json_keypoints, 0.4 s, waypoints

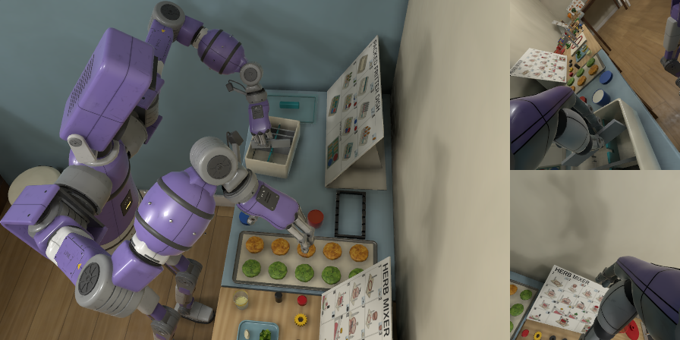R 520 -87 509, 0 0 -100, 100 0 0, 96, tips 15 -12 123, 21 106 124, 4 106 125, -13 107 122. L 276 412 100, 19 7 -98, -35 94 0, 1, tips 15 -40 125, 24 -56 126, 7 -56 125, -10 -43 56. Base. Camera 717 -549 1395, -27 53 -81, 93 35 -8
{"right": {"points": [520.1, -86.2, 629.1, 462.3, -86.7, 509.1, 578.3, -86.4, 509.2], "thumb": [14.9, -12.0, 123.1], "index": [21.1, 105.6, 124.2], "middle": [3.9, 106.3, 125.3], "ring": [-12.6, 106.7, 121.6]}, "left": {"points": [253.5, 403.7, 217.6, 272.1, 421.9, 100.0, 279.3, 402.4, 99.9], "thumb": [14.8, -40.1, 124.5], "index": [24.0, -55.6, 125.7], "middle": [6.7, -56.0, 125.3], "ring": [-9.9, -42.7, 55.5]}, "base": [0.0, 0.0, 0.000]}

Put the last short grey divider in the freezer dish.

{"right": {"points": [520.3, -86.2, 629.1, 462.4, -86.7, 509.1, 578.4, -86.4, 509.2]}, "left": {"points": [250.9, 415.0, 194.2, 273.6, 427.6, 76.6, 275.9, 407.7, 76.6], "thumb": [15.9, -50.5, 120.6], "index": [22.7, -50.5, 123.6], "middle": [5.9, -51.6, 123.1], "ring": [-9.9, -42.8, 55.4]}, "base": [-0.1, 0.0, 0.000]}
